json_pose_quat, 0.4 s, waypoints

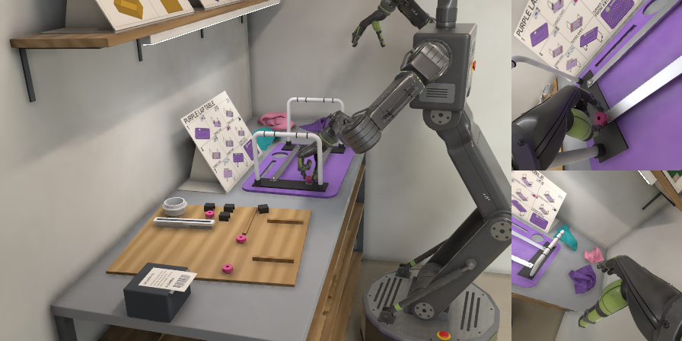R 353 -345 410, -1 0 -100, 100 -1 -1, 96, tips 15 -12 123, 21 106 124, 4 106 125, -13 107 122, -28 104 102. L 409 234 42, -2 14 -99, -99 -12 0, 9, tips 6 -29 125, 24 -62 126, 6 -45 70, -10 -41 62, -21 -40 56. Base. Camera -176 1846 742, 41 -84 -36, -91 -42 -5
{"right": {"position": [0.353, -0.345, 0.410], "rotation": [0.003, -0.709, -0.705, 0.003], "gripper": 0.096, "thumb": [0.015, -0.012, 0.123], "index": [0.021, 0.106, 0.124], "middle": [0.004, 0.106, 0.125], "ring": [-0.013, 0.107, 0.122], "little": [-0.028, 0.104, 0.102]}, "left": {"position": [0.409, 0.234, 0.042], "rotation": [0.048, -0.746, 0.662, 0.052], "gripper": 0.009, "thumb": [0.006, -0.029, 0.125], "index": [0.024, -0.062, 0.126], "middle": [0.006, -0.045, 0.070], "ring": [-0.010, -0.041, 0.062], "little": [-0.021, -0.040, 0.056]}, "base": [0.000, 0.000, 0.000]}

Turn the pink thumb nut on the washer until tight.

{"right": {"rotation": [0.003, -0.709, -0.705, 0.004]}, "left": {"position": [0.408, 0.234, 0.042], "rotation": [0.047, -0.746, 0.662, 0.054], "gripper": 0.000, "thumb": [-0.001, -0.032, 0.125], "index": [0.031, -0.060, 0.125], "ring": [-0.010, -0.041, 0.061], "little": [-0.021, -0.041, 0.056]}}
